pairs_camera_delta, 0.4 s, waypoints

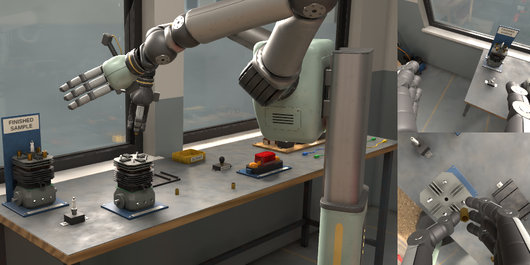R -213 -18 1841, -19 95 23, -13 -25 96, 10, tips 0 -13 144, 23 12 146, 0 14 147, -23 11 146. L -266 -99 1311, -78 39 48, 44 -19 88, 126, tips 0 76 145, 23 -74 147, 0 -74 147, -23 -74 147. Base. Camera 661, 1 -98 -22

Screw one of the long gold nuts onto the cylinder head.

R: position x=+0 y=+7 z=+4 rotation rx=-0.1 ry=-0.9 rz=-1.6 grip=-10 thumb thumb_x=+0 thumb_y=+2 thumb_z=-1 index index_x=+0 index_y=+0 index_z=+0 middle middle_x=+0 middle_y=-3 middle_z=+0 ring ring_x=+0 ring_y=+0 ring_z=+1 | L: position x=+0 y=+0 z=+2 rotation rx=-0.1 ry=+0.0 rz=+0.0 | base forward=+0 left=+0 turn_left=+0.0
